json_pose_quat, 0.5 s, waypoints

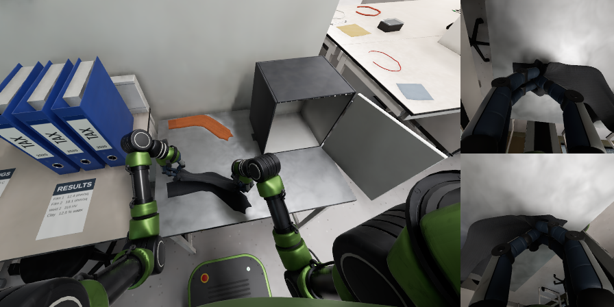R 416 -112 901, 0 0 -100, -77 -64 0, 0, tips 0 -4 144, 12 6 146, -12 6 146. L 528 150 903, 0 0 -100, 9 -100 0, 0, tips 0 4 144, 12 -5 146, -12 -7 146. Base. Head -10 55. Camera 104 -12 1595, 56 -10 -82, -17 -98 0
{"right": {"position": [0.416, -0.112, 0.901], "rotation": [0.001, -0.906, 0.424, -0.001], "gripper": 0.000, "thumb": [0.000, -0.004, 0.144], "index": [0.012, 0.006, 0.146], "middle": [-0.012, 0.006, 0.146]}, "left": {"position": [0.528, 0.150, 0.903], "rotation": [0.000, 0.999, 0.045, 0.001], "gripper": 0.000, "thumb": [0.000, 0.004, 0.144], "index": [0.012, -0.005, 0.146], "middle": [-0.012, -0.007, 0.146]}, "base": [0.000, 0.000, 0.000], "head": [-0.174, 0.960]}

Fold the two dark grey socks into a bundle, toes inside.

{"right": {"position": [0.409, -0.113, 0.899], "rotation": [0.000, -0.908, 0.419, 0.000], "thumb": [0.000, 0.027, 0.122], "index": [0.012, -0.018, 0.132], "middle": [-0.012, -0.018, 0.132]}, "left": {"position": [0.519, 0.151, 0.900], "rotation": [0.000, 0.999, 0.051, 0.002], "thumb": [0.000, -0.027, 0.122], "index": [0.012, 0.020, 0.132], "middle": [-0.012, 0.019, 0.131]}}
